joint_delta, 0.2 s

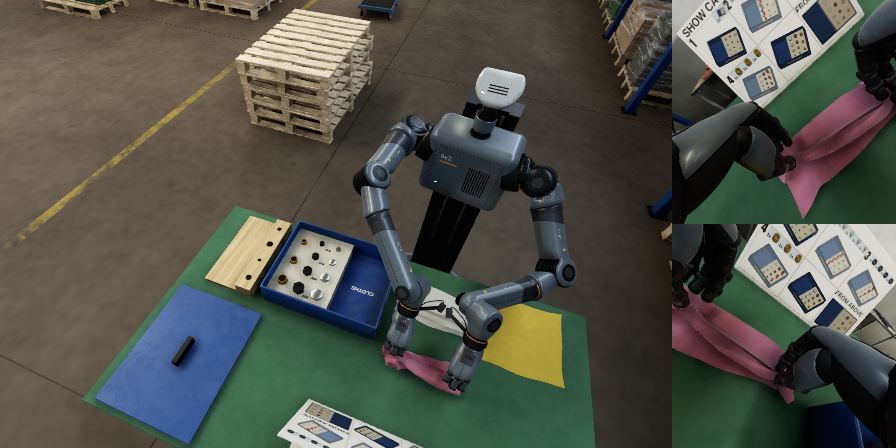R joints 92 24 -104 64 -112 45 -107, 644 51 879, 0 0 -100, 100 8 0, 0, tips 17 43 124, 25 58 124, 6 53 126, -13 49 121. L joints 29 40 -35 97 24 -71 47, 646 215 893, -2 0 -100, -100 -7 2, 15, tips 17 -31 124, 25 -62 125, 6 -62 125, -14 -62 121. Torso joints 683. Base. Camera 1148 80 1985, -58 -31 -76, -51 86 3

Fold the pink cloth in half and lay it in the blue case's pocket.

R500500500500500500500501t501512496i499496499m500494497r500500500 L490509510525523469495501t500500500i500500500m500500500r500500500 B500500500
